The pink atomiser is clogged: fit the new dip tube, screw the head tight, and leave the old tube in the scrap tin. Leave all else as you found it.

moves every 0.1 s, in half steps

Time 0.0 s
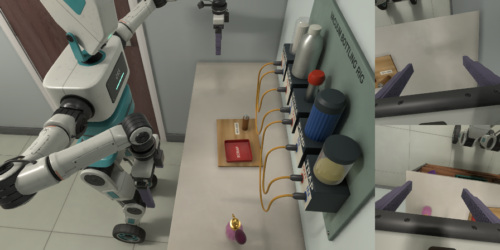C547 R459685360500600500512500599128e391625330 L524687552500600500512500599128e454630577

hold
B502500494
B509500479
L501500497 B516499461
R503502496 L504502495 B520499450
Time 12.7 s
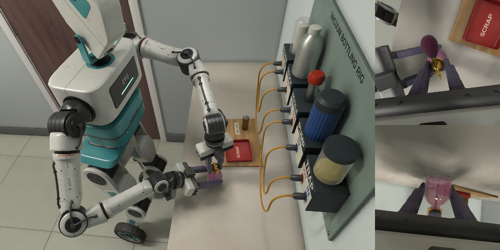C547 R511743402581547535460500592060e390707344 L508730401500600500587500549034e490651473

L500500500502396499500e496490498
L500500500502396499500
L500500500500396500500
L500500500500396500500e498490497
L500500500500398500500
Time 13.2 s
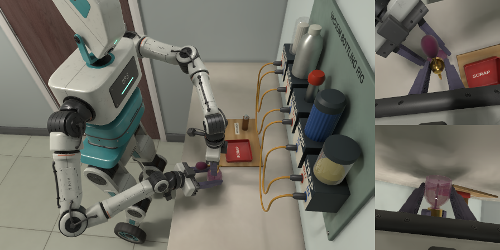C547 R511743402581547535460500592060e390707344 L508730401500600500518501598034e489649472

L500500500502398499500
L500500500500396500500
L500500500500396500500e497492492
L500500500500396500500
L500500500500396500500
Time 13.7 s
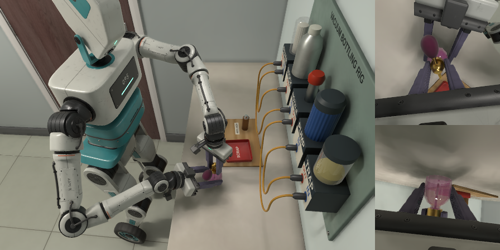C547 R511743402581547535460500592060e390707344 L508730401500600500422500563034e489647472

L500500500500400500500
L500500500500414500500e497492492
L500500500500434500516
L500500500500462500500
hold
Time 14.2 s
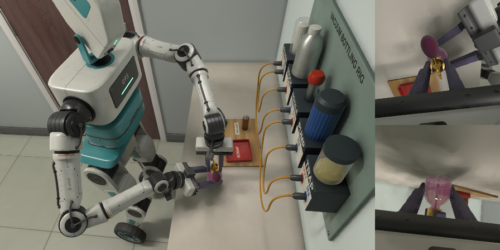C547 R511743402581547535460500592060e390707344 L508730401500600500400500508035e488645472

hold
hold
hold
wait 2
L500474500500504500500
L500446500500512500500
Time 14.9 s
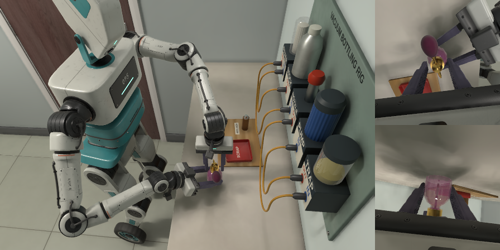C547 R511743402581547535460500592060e390707344 L508726401500600500401500511050e488645472

L502434499500530500500
L500440500501552502500e494472502
L501464502501576502500e496484501
L500488500500594500500
L500500500500602500500
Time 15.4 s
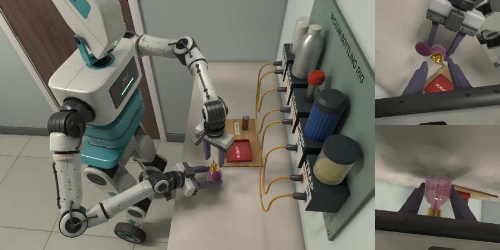C547 R511743402581547535460500592060e390707344 L508716401500600500428500569050e488639473

L500502500500604500500
L500500500500604500500e502504499
L500500500500604500500
L499500498500604500500
L500502500500604500500
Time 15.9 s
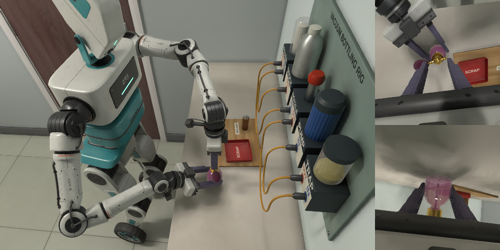C547 R511743402581547535460500592060e390707344 L508716401500600500508500600050e489642473

L500500500500604500500e500502497
L500500500502604499500
L500500500502602499500
L498502501501602502500
L500500500500604500500e501502502
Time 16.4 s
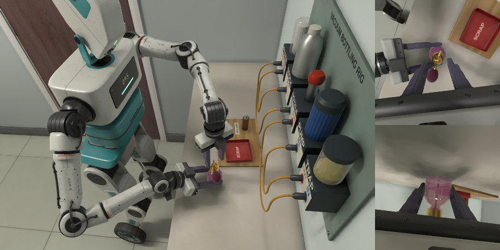C547 R511743402581547535460500592060e390707344 L508716401500600500591500541050e489644473

L500500500500604500500
L500500500500604500500
L500500500500604500500
L500500500500604500500e501504502
L502500499500604500500
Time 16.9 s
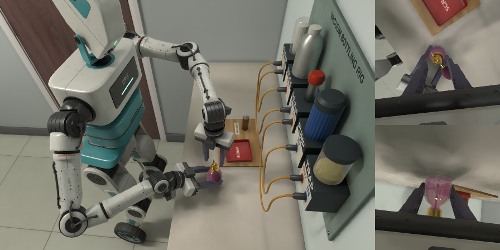C547 R511743402581547535460500592060e390707344 L508716401500600500585500447050e490646474

L502500499500604500500e499500498
L500500500500602500500
L500500500500602500500
L500500500500604500500
L500500500500604500500e500498500
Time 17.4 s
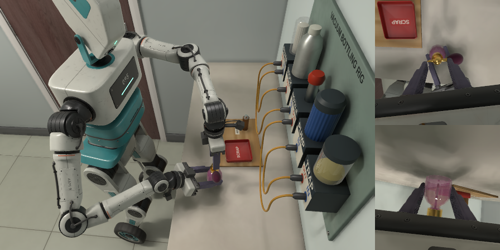C547 R511743402581547535460500592060e390707344 L508716401500600500513500401050e490647474

L500500500500604500500
L500500500500604500500
L500502500500602500500
L500508500500592500500e501506502
L500518500500576500500e501508502
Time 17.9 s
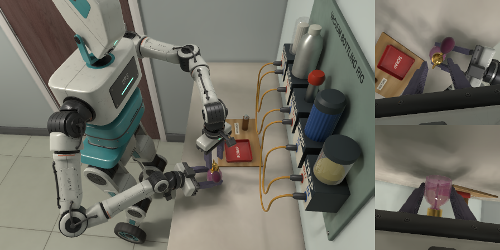C547 R511743402581547535460500592060e390707344 L508717401500600500423500437050e490648474

L500544500500550500500e501520502
L500566500500526500500
L500558500500510500500
L500536500500502500472
L500516500
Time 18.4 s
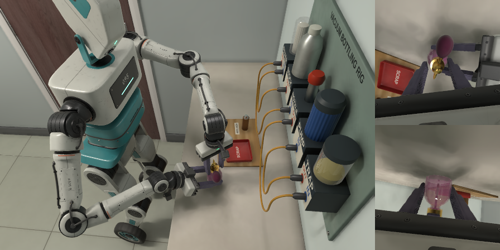C547 R511743402581547535460500592060e390707344 L508730401500600500412500452050e490655473

L500506500
hold
hold
hold
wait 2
L500500500500474500500
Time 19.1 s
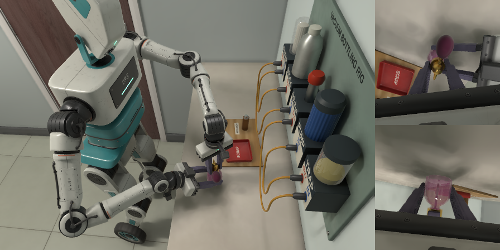C547 R511743402581547535460500592060e390707344 L508730401500600500412500452035e490655473

L500500500500444500500
L500500500500418500500e500492500
L500498500500402500500
L500500500500396500500
L500500500500394500500
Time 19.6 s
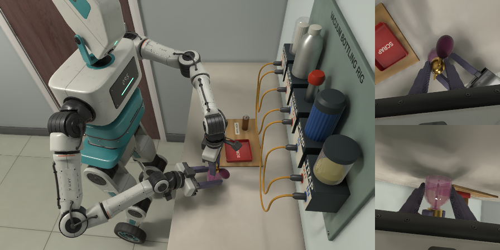C547 R511743402581547535460500592060e390707344 L508730401500600500470500405035e490655473

L500500500500392500500e500496500
L500500500500392500500
L500500500500394500500
L500500500500394500500e502496499
L500500500500394500500
